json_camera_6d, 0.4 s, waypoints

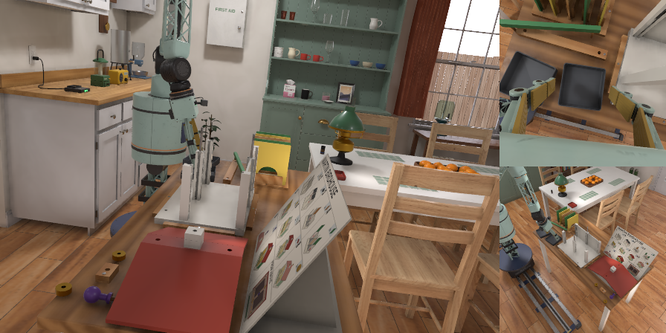R -200 -33 1534, 20 93 29, 5 29 -96, 139. Base. Camera 496, 11 -95 -28
{"arm": {"position": [-0.200, -0.033, 1.534], "rotation": [0.978, -0.209, -0.009, 0.052, 0.287, -0.957], "gripper": 0.139}, "base": [0.000, 0.000, 0.000]}

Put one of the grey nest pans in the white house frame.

{"arm": {"position": [-0.192, 0.013, 1.552], "rotation": [0.978, -0.206, -0.018, 0.043, 0.288, -0.957], "gripper": 0.139}, "base": [0.000, 0.000, 0.000]}
